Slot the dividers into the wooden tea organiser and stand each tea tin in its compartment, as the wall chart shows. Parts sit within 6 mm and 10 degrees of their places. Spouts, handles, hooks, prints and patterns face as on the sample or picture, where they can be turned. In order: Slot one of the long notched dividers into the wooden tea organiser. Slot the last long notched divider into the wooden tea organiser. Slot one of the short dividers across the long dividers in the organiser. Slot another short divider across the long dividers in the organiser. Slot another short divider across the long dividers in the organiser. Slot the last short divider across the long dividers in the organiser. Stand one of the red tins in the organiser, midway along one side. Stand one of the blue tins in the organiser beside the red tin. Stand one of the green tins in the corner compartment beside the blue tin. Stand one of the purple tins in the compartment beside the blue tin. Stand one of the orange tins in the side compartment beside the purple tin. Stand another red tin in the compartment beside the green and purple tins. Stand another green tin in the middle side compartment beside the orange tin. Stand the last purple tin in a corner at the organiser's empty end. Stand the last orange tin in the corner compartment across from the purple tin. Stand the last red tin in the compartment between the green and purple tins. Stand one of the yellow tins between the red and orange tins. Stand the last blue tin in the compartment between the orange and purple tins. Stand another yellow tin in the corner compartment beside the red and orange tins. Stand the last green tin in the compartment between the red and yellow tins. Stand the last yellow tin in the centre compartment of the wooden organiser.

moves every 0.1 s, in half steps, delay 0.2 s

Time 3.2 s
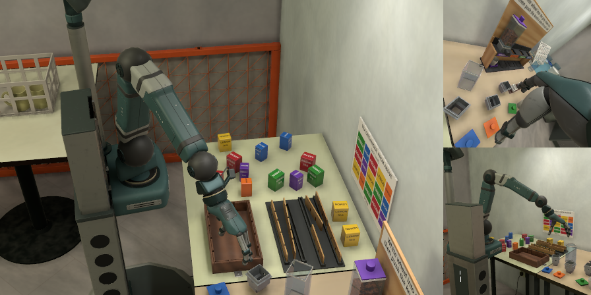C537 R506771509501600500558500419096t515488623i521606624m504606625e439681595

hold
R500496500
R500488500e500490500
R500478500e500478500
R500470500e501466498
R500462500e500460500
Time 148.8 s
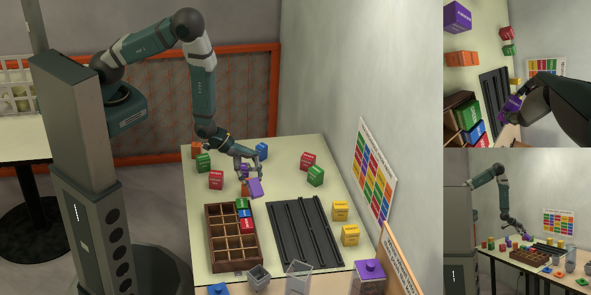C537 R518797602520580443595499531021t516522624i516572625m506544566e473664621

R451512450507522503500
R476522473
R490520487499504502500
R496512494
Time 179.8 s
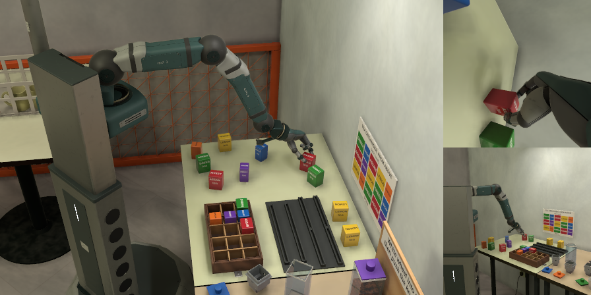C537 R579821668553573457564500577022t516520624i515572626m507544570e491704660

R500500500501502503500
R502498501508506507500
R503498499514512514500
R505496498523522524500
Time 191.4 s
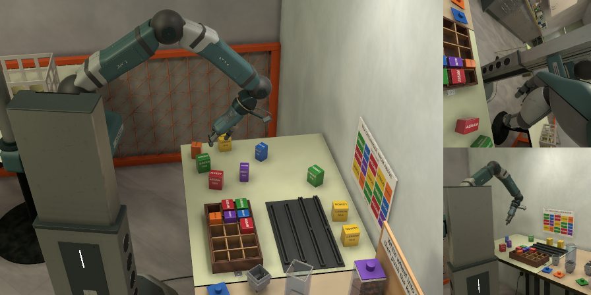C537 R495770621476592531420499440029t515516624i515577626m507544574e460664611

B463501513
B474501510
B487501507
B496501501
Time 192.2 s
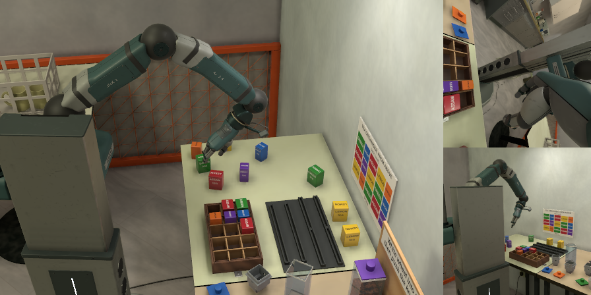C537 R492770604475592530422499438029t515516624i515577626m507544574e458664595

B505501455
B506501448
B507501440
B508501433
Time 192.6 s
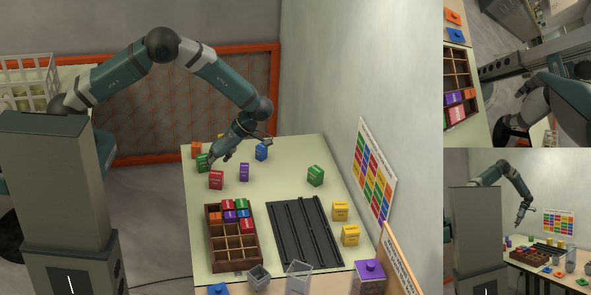C537 R496770593479592533415499447029t515516624i515577626m507544574e461664587

R501500498 B509501428
B510500424
B510500420
R500500500500500500500 B510500417
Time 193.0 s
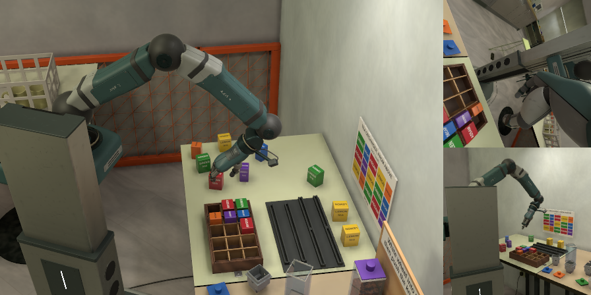C537 R500770574486592536406499466029t515516624i515577626m507544574e465664575

B510500416
B510500416
B510500418
B510500420
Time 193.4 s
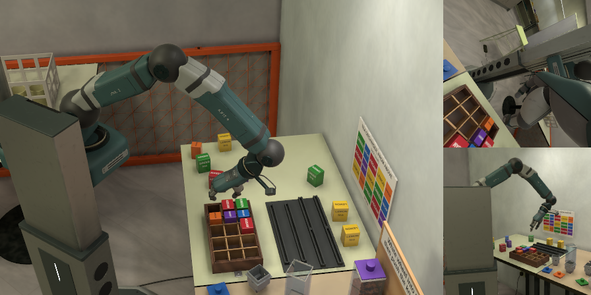C537 R499770551495592539401499489029t515516624i515577626m507544574e465665560

B510500423
B509500428
B508500433
B507500440
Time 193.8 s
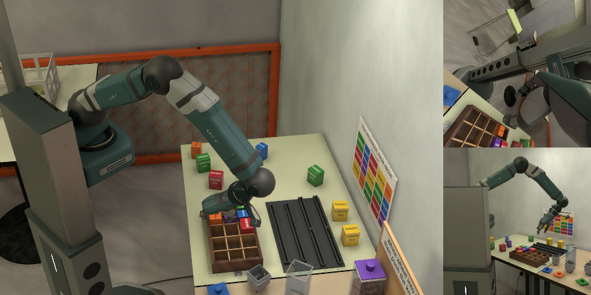C537 R493770529504592539401499512029t515516624i515577626m507544574e462665546

B507501449
R501500503 B506501457
B505501465
B503501474
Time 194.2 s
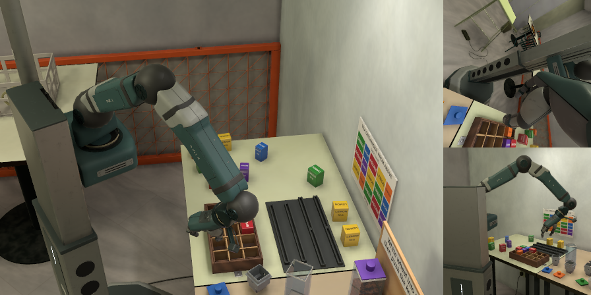C537 R486770515511592538404499529029t515516624i515577626m507544574e459665537

B502501484
R501498503
hold
hold
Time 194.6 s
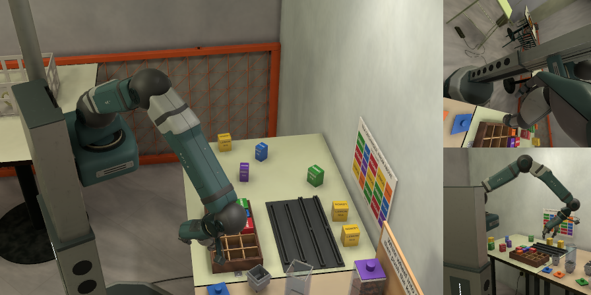C537 R482770509513592537407499536029t515516624i515577626m507544574e457664534

hold
hold
hold
R509504514500490494500t500499500i500502500 B500500500
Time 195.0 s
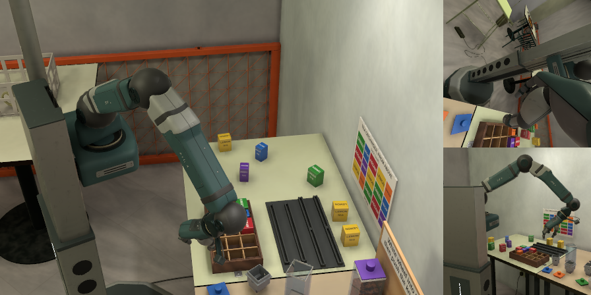C537 R482770510513592537406499535029t515516624i515577626m507544574e457664535

R521508530502478484500
R536512551503462475500
R549516567504448467500
R557518574506440464500
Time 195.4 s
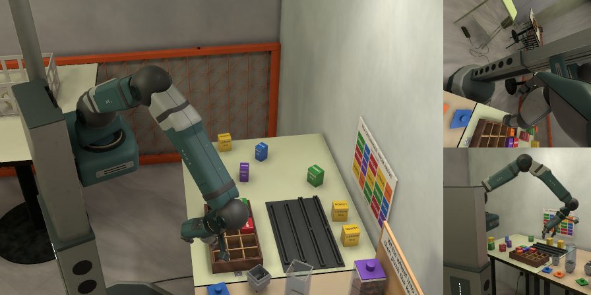C537 R486771514516591539403507524031t515515624i515578626m507544574e459661539

R556518576508438464500
R557518574507436466500
R557518572507436466500
R559518573506434468500
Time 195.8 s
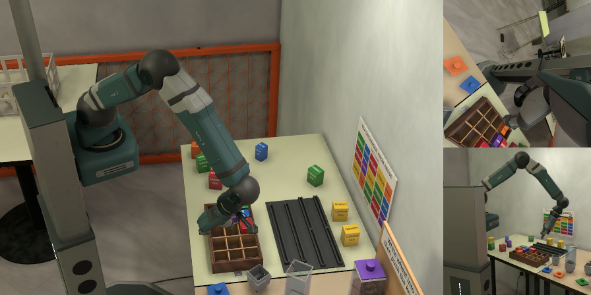C537 R498775531518584551407532481031t515515624i515579626m507544574e464657551

R559518573505434470500
R559518573505434470500
R559518573505432472500
R559518573505432472500
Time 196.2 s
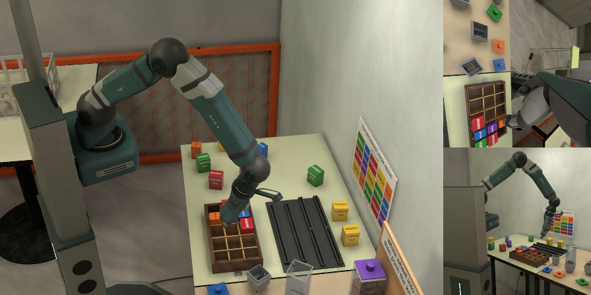C537 R511779549508578562437552442031t515515624i515579626m507544574e469656561

R559518573502432473500
R561518574502432473500
R562518576501432475500
R564516577500432474500
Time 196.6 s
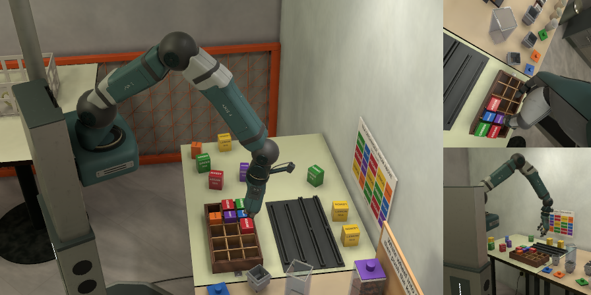C537 R524783566490576564485562423031t515515624i515579626m507544574e474658571

R563516579499432476500
R562516583497432475500
R563518585497432475500
R565518586495432474500
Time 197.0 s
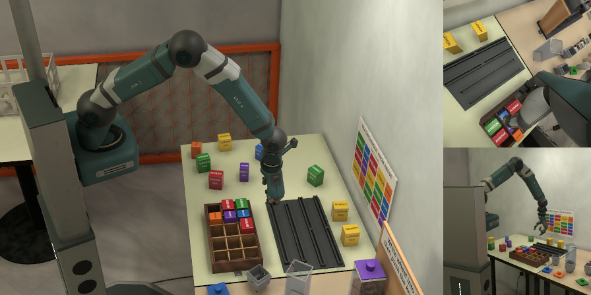C537 R537787583473580554537560429031t515515624i515579626m507544574e479662581

R564518588493432474500
R563516590491434473500
R563516592491434473500
R562518593490434472500
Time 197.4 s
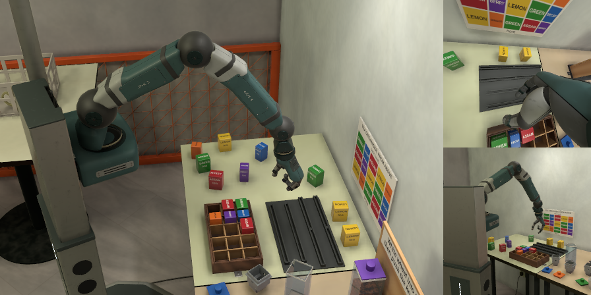C537 R550791601465588533577547457031t515515624i515579626m507544574e483669591

R562520593488434471500
R561520595487436469500
R561518595485436468500
R560520597483436467500
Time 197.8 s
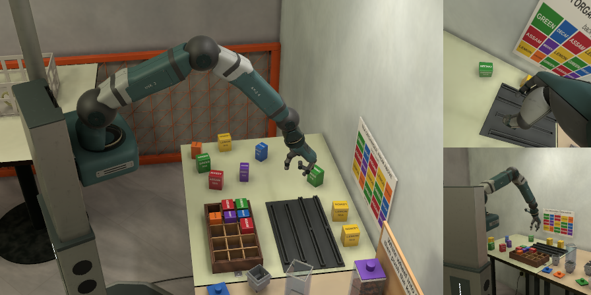C537 R564795620473596509596527499031t515515624i515579626m507544574e487678602

R561522595481438467500
R557524589481444467500
R547524577484454470500
R528530548491472479500
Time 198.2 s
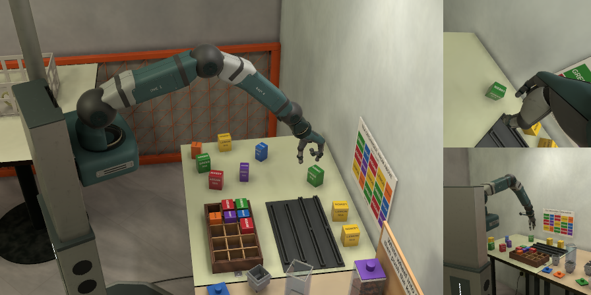C537 R578799639498599487590507542031t515515624i515579626m507544574e489692612

R513534520497488490500
R505526504
R502514501
R500506500
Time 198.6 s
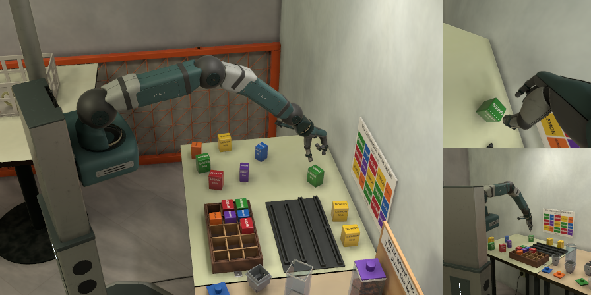C537 R584806648512598482581500558031t515515624i515579626m507544574e490701615

hold
R501500498500500500500
hold
hold
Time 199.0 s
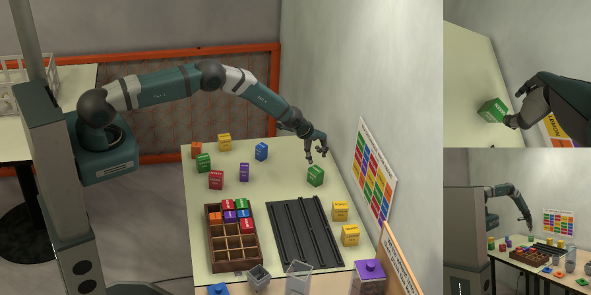C537 R584807648513598482582500558031t515515624i515579626m507544574e490702615

R498510499e500508500
R498526499e500524500
R500536500e500536500
R502532501e499534502
R500518500e500520500
